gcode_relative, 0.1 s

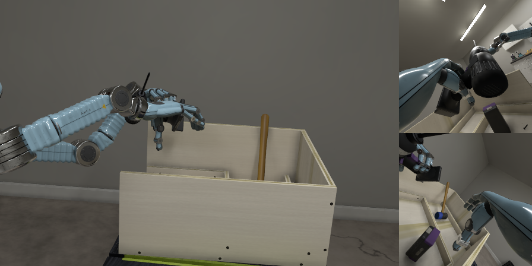R 746 50 336, 27 16 -95, 72 62 31, 108, tips 16 23 126, 25 155 127, 7 155 127, -12 156 122, -27 152 106. L 660 298 321, 29 -62 -73, -46 58 -67, 49, tips 16 -49 129, 24 -111 128, 6 -119 128, -12 -124 123, -28 -121 107. Camera 844 -1380 766, -2 96 -28, 100 4 6

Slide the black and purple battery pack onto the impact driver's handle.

T1 G91 G1 X-0.1 Y8.1 Z-11.0 A-3.5 B-1.9 C-0.4 S108.0
T2 G91 G1 X-2.8 Y0.2 Z1.5 A-0.4 B0.0 C-0.2 S34.5
